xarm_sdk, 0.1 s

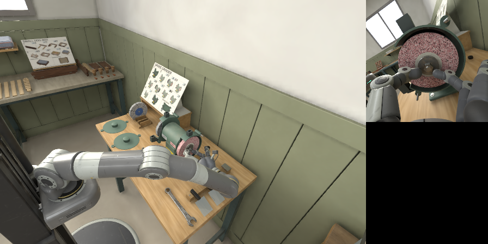R 632 -114 162, -1 100 1, 86 2 -50, 24, tips 0 -23 158, 30 125 157, 0 23 160, -30 125 157. Base. Camera 125 -645 882, 52 62 -58, 79 -61 5
arm.set_servo_cartesian([632.3, -114.4, 161.7, -89.3, -59.9, 0.2])
arm.set_gripper_position(131)
arm.move_thumb(0.0, -23.5, 158.0)
arm.move_index(30.3, 124.6, 157.2)
arm.move_middle(0.0, 23.4, 160.4)
arm.move_ring(-30.3, 124.8, 156.7)
base.move(0.0, 0.0, 0.0)

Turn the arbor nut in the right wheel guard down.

arm.set_servo_cartesian([648.4, -114.1, 165.5, -89.4, -59.8, 0.4])
arm.set_gripper_position(114)
arm.move_thumb(0.0, -23.1, 158.0)
arm.move_index(30.3, 124.5, 157.3)
arm.move_middle(0.0, 21.4, 160.4)
arm.move_ring(-30.3, 124.9, 156.6)
base.move(-0.1, 0.0, 0.0)
